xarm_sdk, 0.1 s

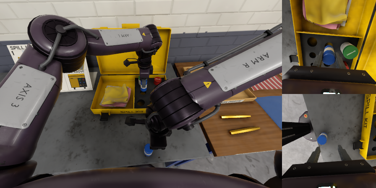R 262 -54 127, 1 0 -100, 100 -3 1, 58. L 580 -17 117, 0 0 -100, 100 1 0, 37. Base. Head 0 52. Camera 132 -1 580, 62 0 -79, 0 -100 0
right.set_servo_cartesian([262.3, -53.6, 127.3, 179.7, 0.0, 88.3])
right.set_gripper_position(449)
left.set_servo_cartesian([580.4, -17.1, 117.4, -179.8, -0.2, 90.5])
left.set_gripper_position(286)
base.move(0.0, 0.0, 0.0)
head.move(0.0, 51.5)

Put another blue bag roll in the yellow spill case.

right.set_servo_cartesian([247.2, -37.7, 122.1, 179.8, -0.2, 88.4])
left.set_servo_cartesian([580.8, -18.3, 106.6, -179.9, 0.0, 90.5])
left.set_gripper_position(250)
base.move(0.0, 0.2, 0.0)
